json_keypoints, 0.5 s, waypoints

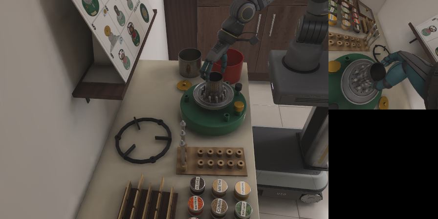R 419 270 197, -1 0 -100, 76 65 -1, 59, tips 12 4 104, 20 76 105, 5 76 105. Base. Camera 427 1001 775, 17 -68 -71, -98 -16 -9
{"arm": {"points": [420.0, 270.0, 317.2, 388.8, 243.8, 197.6, 449.3, 295.3, 196.9], "thumb": [12.2, 3.7, 104.4], "index": [20.2, 75.9, 105.3], "middle": [5.4, 75.6, 105.3]}, "base": [0.0, 0.0, 0.000]}

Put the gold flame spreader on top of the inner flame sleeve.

{"arm": {"points": [421.9, 268.2, 323.8, 386.0, 237.8, 204.3, 455.8, 297.3, 203.4], "thumb": [12.7, -1.3, 104.4], "index": [20.2, 80.0, 105.3], "middle": [5.4, 80.3, 105.3]}}
